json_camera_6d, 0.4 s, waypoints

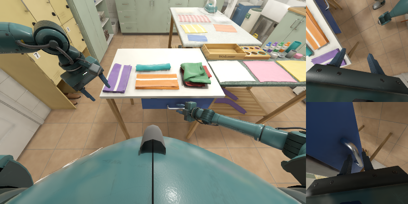R 168 41 736, -52 -16 84, 0 98 18, 30. L -211 -42 442, 15 53 83, -64 70 -33, 66. Base. Head 0 52. Camera 1333, 0 -62 -78
{"right": {"position": [0.168, 0.041, 0.736], "rotation": [0.855, -0.089, 0.512, -0.005, 0.984, 0.179], "gripper": 0.030}, "left": {"position": [-0.211, -0.042, 0.442], "rotation": [0.756, 0.479, -0.445, -0.636, 0.697, -0.331], "gripper": 0.066}, "base": [0.000, 0.000, 0.000], "head": [-0.001, 0.901]}

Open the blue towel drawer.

{"right": {"position": [0.168, 0.040, 0.737], "rotation": [0.855, -0.089, 0.511, -0.005, 0.984, 0.178], "gripper": 0.000}, "left": {"position": [-0.211, -0.042, 0.442], "rotation": [0.756, 0.479, -0.445, -0.636, 0.697, -0.331], "gripper": 0.066}, "base": [0.000, 0.000, 0.000], "head": [-0.001, 0.901]}
